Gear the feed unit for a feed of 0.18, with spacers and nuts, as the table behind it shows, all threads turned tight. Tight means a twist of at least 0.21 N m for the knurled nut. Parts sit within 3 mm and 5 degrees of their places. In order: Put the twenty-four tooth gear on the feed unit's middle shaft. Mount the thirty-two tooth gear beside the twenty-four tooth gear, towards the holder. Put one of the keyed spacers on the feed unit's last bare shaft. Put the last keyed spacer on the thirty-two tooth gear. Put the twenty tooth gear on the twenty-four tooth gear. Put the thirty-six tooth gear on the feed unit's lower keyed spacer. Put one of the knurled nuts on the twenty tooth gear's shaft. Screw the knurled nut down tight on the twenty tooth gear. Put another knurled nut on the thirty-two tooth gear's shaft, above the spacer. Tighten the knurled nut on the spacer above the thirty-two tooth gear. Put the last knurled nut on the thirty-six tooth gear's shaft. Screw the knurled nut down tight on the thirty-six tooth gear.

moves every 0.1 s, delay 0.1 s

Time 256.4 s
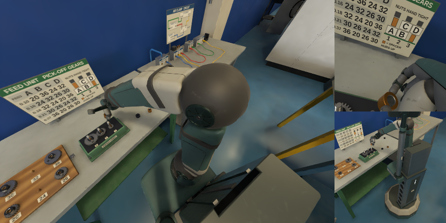C552 R420623334472594482446500584012t517528607i518565608m506545563e518533278

R497508492
R499503497500499500500
hold
hold
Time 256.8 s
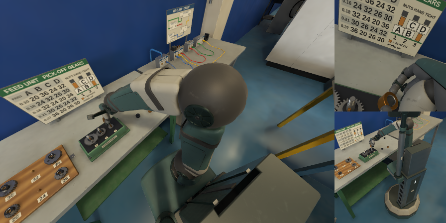C552 R419626331472594481444500583012t517528607i518565608m506545563e517533279

hold
R501502500499502501500
R502504501498503502500
R503505502498503502500
R501505501
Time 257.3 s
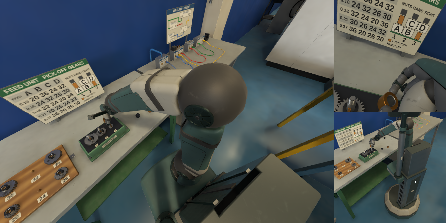C552 R419627331470593481446500584012t517528607i518565608m506545563e517533279

R500505500
R499505500
R499505499
R499505499
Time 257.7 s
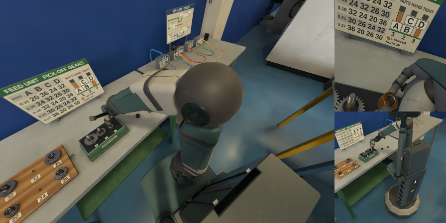C552 R419629331469593480448501585012t517528607i518565608m506545563e516533279

R499506499
R499506499
R499506499
R500506500
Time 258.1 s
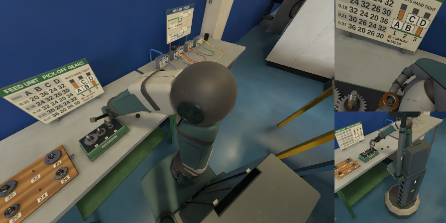C552 R419631331469593480447501585012t517528607i518565608m506545563e515533280

R500507499
R500506499
R500505499
R500506499
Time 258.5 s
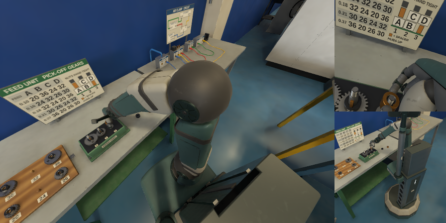C552 R419634331469593480447501585012t517528606i518566608m506545563e513534281

R500506500
R500506500
R500505499
R501505499
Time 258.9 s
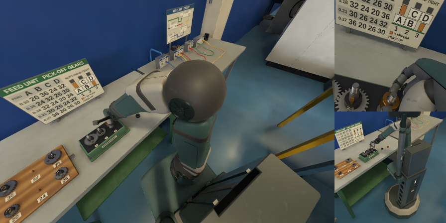C552 R419636331469593480447501585012t517528606i518566608m506545563e512534282

R501506499t502505499i501491496
R500507500
R500507500
R501506499
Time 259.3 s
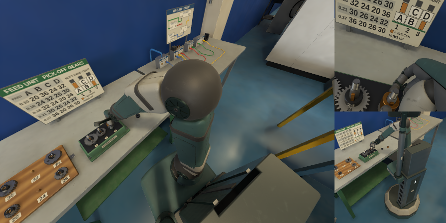C552 R419639331469593480447501585012t518528607i518565608m506545563e510534283

R501505499
R501504499
hold
hold
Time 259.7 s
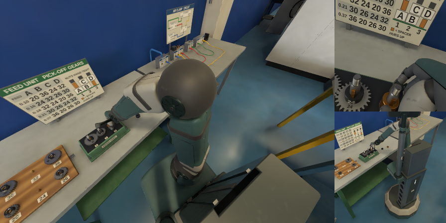C552 R419641331469593480447501585012t518528607i518565608m506545563e509534284

R500500500
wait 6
Rt500506498
hold
Rt500503499i501495498
Rt500501500i500499500
R501500499t500498500i500502500
Rt500496500i500504500
Rt499494501i499506499m500500502
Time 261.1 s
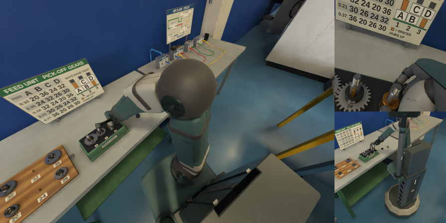C552 R419641331469593480447501585014t518527607i518566608m506545563e509534284

R500499500t499496500m500499505
R500495500i499503500m500500506
R500487500i499500500m500500506
R500476501m500500506
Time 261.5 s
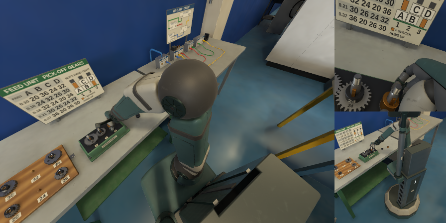C552 R419640331469593480447501585021t517522607i517572607m506544567e510534283

R502465503501499499500m500499505
R508461510502500498500
R520470523502503497500
R529484533502505495500
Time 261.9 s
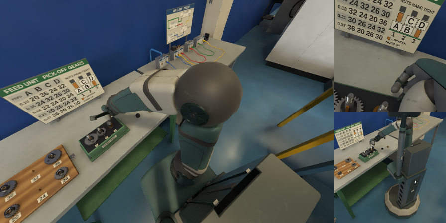C552 R420627333470594481447500585021t517522607i517571607m506543574e517533279

R534500537503506495500
R537511538503506495500
R540518536503506494500
R542522534503506494500
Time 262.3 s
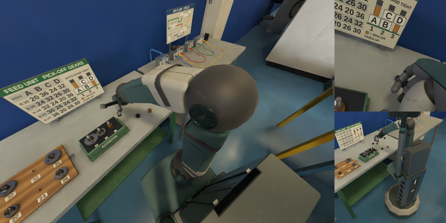C552 R434625347475596487454500589021t517522607i517571607m506543574e520533277

R543524531503506494500
R544525529503505494500
R545526526503505494500
R545526524502505494500
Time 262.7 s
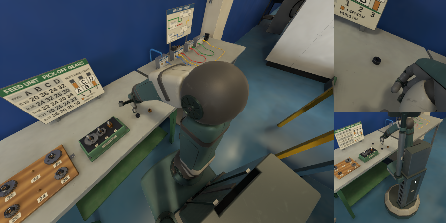C552 R451634360482598492462500592021t517522607i517571607m506543574e518533280

R544524521502505495500
R540522517502504495500
R532517513502503496500
R522512508501502497500
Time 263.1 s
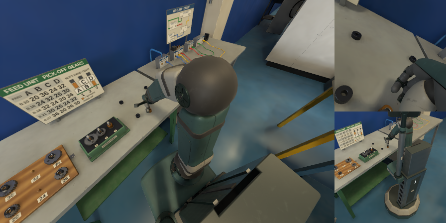C552 R468644368489599496468500595021t517522607i517571607m506543574e517534285

R512505504
hold
R502500501
hold
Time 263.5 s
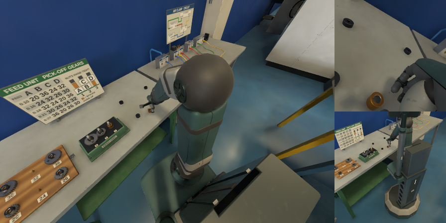C552 R474647370492600497470500595021t517522607i517571607m506543574e517534287

hold
R495507502500500501500
R490513504500501502500
R491516504
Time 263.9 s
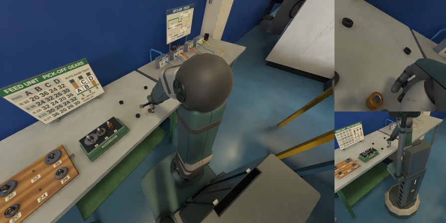C552 R473648371491600497470500595021t517522607i517571607m506543574e516534289

R495515502500499500500
R498513500500499500500
R498510500
R499506499
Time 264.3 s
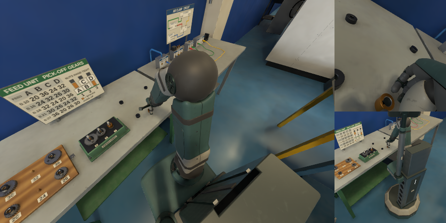C552 R471655372490599497470500595021t517522607i517571607m506543574e513536295

hold
hold
Rt500505499i500495500
hold
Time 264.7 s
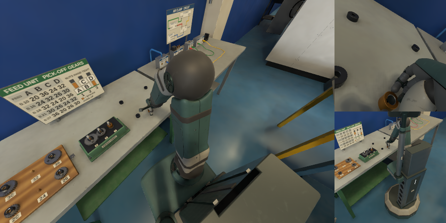C552 R470656371490599497470500595021t517522607i517571607m506543574e512536296

hold
Rt500502500i500495500
Rt500502500
Rt500498500i500499500
Rt500500499i500498499m500500499
Rt500504498i501496497m500500497
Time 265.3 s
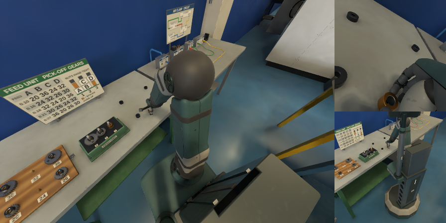C552 R470656371490599497470500595013t517526606i517565608m506543574e512536296

Rt500506498i501494497
R500500500501496498500i501495498m500500497
R500500500502492495500t501506498i501493498m500500497
R500500500503489493500m500500497
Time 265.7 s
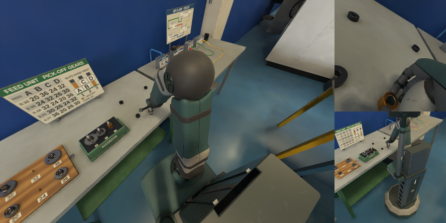C552 R470656371491600497468500595012t517527606i518565607m507543571e512536296

R499500500503488492500i501492497m500500497
R499500500504487492500m500500497
R499501500505486492500
R499501499505486492500m500500497
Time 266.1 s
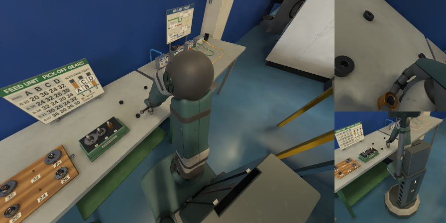C552 R471656372503600502452500588012t518528606i517565608m507543567e512536296

R500501499505487492500t499504498i501493497m500500497
R500500500506487492500t499505498i501492497
R500500500506487493500t499504498i501493497m500501498
R499500499506489494500t499502499i501495498
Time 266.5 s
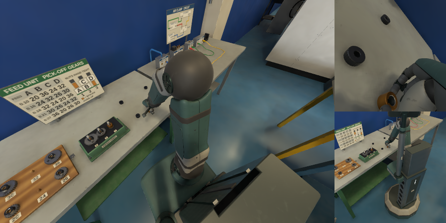C552 R471656372513598511435500576012t518528606i517565608m507544564e511536296

R499501499505491495500t499501499i501496499m500501500
R500501500503495497500m500500501
R500500500m500500502
Rt500502499i501495498
